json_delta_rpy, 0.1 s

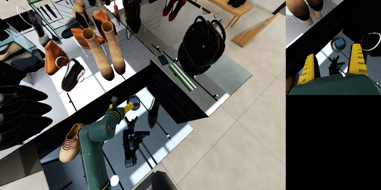R 227 238 243, 44 44 -79, 82 -55 15, 92. Base. Camera 234 44 795, 22 29 -93, 79 -61 0

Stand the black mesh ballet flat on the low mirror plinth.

{"arm": {"position": {"x": -10.5, "y": 20.2, "z": 5.8}, "rotation": {"roll": -0.2, "pitch": 0.3, "yaw": 0.2}}}
